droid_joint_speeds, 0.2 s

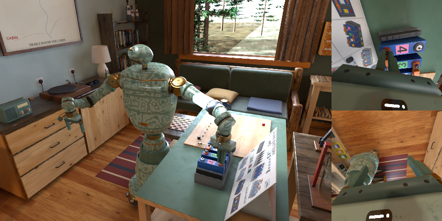R joints 13 52 6 116 164 165 124, 376 -430 49, -9 -1 -100, 0 -100 1, 110. L joints 74 61 -41 58 114 -132 -170, 520 589 145, 0 0 -100, -44 -90 0, 9. Torso joints 306. Base. Camera 1414 668 802, -85 -34 -41, -36 93 -2

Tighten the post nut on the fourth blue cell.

[0.00, 0.00, 0.01, 0.00, 0.00, 0.00, 0.00, 0.00, 0.03, -0.03, -0.02, -0.03, 0.02, -0.05, 0.00, 0.93, 0.000, 0.000, 0.000, 0.00]
